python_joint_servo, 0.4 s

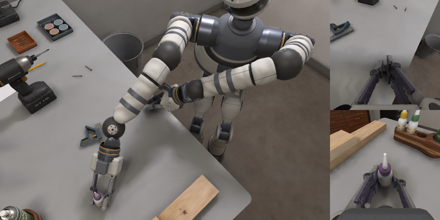R joints 130 -5 -31 61 95 -26 -76, 711 -304 33, 79 2 -62, 2 -100 0, 30. L joints 137 -12 59 89 -20 -15 141, 323 -262 30, -3 -72 -70, -100 4 0, 9. Torso joints 411. Camera 870 -56 858, -54 -15 -83, -27 96 1
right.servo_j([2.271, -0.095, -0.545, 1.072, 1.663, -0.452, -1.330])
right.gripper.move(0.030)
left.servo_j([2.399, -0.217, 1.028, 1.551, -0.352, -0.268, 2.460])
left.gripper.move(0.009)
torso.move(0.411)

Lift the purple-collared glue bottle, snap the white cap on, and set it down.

right.servo_j([2.279, -0.098, -0.549, 1.074, 1.652, -0.457, -1.317])
right.gripper.move(0.022)
left.servo_j([2.404, -0.215, 1.030, 1.551, -0.350, -0.272, 2.461])
left.gripper.move(0.008)
